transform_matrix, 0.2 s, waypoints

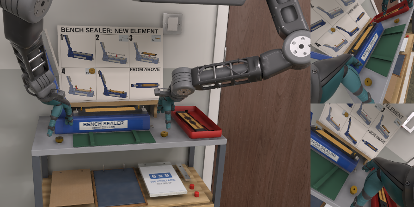R 147 -1 78, 20 0 -98, 98 0 20, 96, tips 15 -12 123, 24 104 125, 6 106 126, -10 40 66. L 148 371 60, 4 8 -100, -85 53 0, 96, tips 16 12 123, 24 -106 124, 6 -106 125, -10 -40 66. Base. Camera -1015 331 504, 93 -23 -29, -23 -97 4
right matrix: 0.002 0.980 0.197 0.147 1.000 -0.003 0.002 -0.001 0.003 0.197 -0.980 0.078; gripper: 0.096; thumb: 0.015 -0.012 0.123; index: 0.024 0.104 0.125; middle: 0.006 0.106 0.126; ring: -0.010 0.040 0.066
left matrix: -0.528 -0.848 0.044 0.148 -0.845 0.530 0.076 0.371 -0.088 0.003 -0.996 0.060; gripper: 0.096; thumb: 0.016 0.012 0.123; index: 0.024 -0.106 0.124; middle: 0.006 -0.106 0.125; ring: -0.010 -0.040 0.066
base: 0.000 0.000 0.000

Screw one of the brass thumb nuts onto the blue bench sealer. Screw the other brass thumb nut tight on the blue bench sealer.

right matrix: 0.002 0.982 0.191 0.147 1.000 -0.003 0.002 -0.001 0.003 0.191 -0.982 0.077; gripper: 0.095; thumb: 0.015 -0.003 0.124; index: 0.024 0.097 0.125; middle: 0.006 0.100 0.125
left matrix: -0.528 -0.848 0.045 0.148 -0.845 0.530 0.076 0.371 -0.088 0.003 -0.996 0.059; thumb: 0.015 0.006 0.124; index: 0.024 -0.100 0.125; middle: 0.006 -0.100 0.125
